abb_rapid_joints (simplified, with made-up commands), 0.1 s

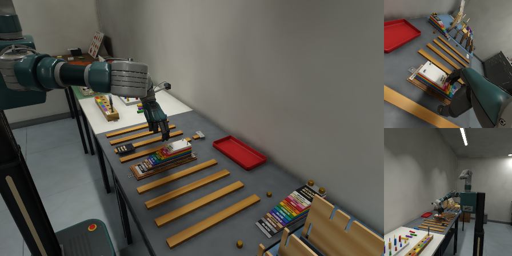R joints 91 47 -111 113 -112 107 -22, 461 -239 110, 0 -1 -100, -1 -100 1, 62, tips 15 8 125, 24 85 125, 6 85 125, -9 40 66, -21 39 60. Torso joints 764. Base. Camera 119 -1028 598, 47 75 -47, 85 -53 0
MoveAbsJ [90.7,46.6,-110.6,112.6,-112.0,106.5,-22.0], v10, fine, tool0;
g_MoveTo 62.2;
Set_thumb [15.1,8.2,124.6];
Set_index [24.0,85.4,125.2];
Set_middle [6.5,85.3,125.1];
Set_ring [-9.5,40.3,66.2];
Set_little [-21.1,39.4,59.6];
Set_torso [763.7];
Set_base [0.0,0.0,0.0];

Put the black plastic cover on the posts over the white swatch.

MoveAbsJ [88.3,42.6,-109.0,119.0,-108.3,110.3,-10.7], v400, fine, tool0;
g_MoveTo 62.3;
Set_thumb [15.2,8.0,124.6];
Set_index [23.9,85.6,125.2];
Set_middle [6.5,85.5,125.1];
Set_ring [-9.5,40.4,66.4];
Set_little [-20.9,39.4,59.6];
